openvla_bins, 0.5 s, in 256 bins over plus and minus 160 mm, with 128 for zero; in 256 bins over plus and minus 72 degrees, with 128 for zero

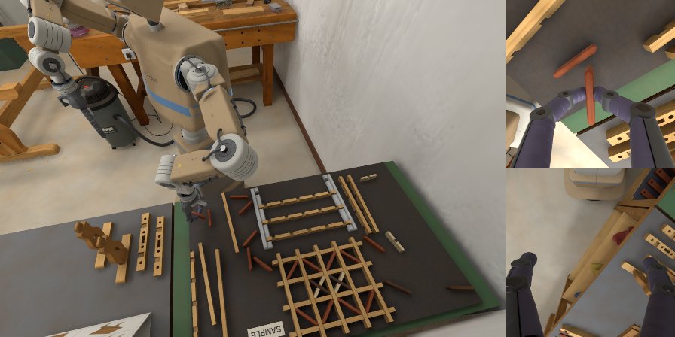R -579 -162 840, 4 61 79, 67 58 -47, 126, tips 0 -74 146, 0 74 147. L -212 176 876, 3 60 80, -35 75 -56, 3, tips 0 9 145, 0 -10 146. Base. Camera 881, -4 -61 -79

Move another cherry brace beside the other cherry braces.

128 128 128 128 128 128 255 128 128 128 128 128 128 235 139 118 128 128 128 0 128 128 128 128 128 128 128 128 128
